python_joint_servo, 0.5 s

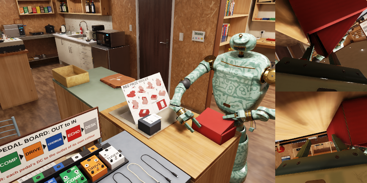R joints 72 10 -67 47 140 -73 119, 598 45 61, -7 87 -48, -100 -8 0, 70. L joints 37 71 -52 130 99 -26 108, 418 142 112, 37 -83 -42, 77 2 64, 46. Torso joints 288. Base. Camera 1517 671 814, -54 -74 -42, -80 60 -2
right.servo_j([1.253, 0.178, -1.178, 0.815, 2.442, -1.272, 2.069])
right.gripper.move(0.070)
left.servo_j([0.639, 1.235, -0.904, 2.263, 1.728, -0.455, 1.888])
left.gripper.move(0.046)
torso.move(0.288)
base.move(0.000, 0.000, 0.000)

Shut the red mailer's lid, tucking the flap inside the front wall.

right.servo_j([1.253, 0.178, -1.177, 0.814, 2.441, -1.271, 2.068])
left.servo_j([0.696, 1.230, -0.914, 2.215, 1.952, -0.618, 1.913])
left.gripper.move(0.051)
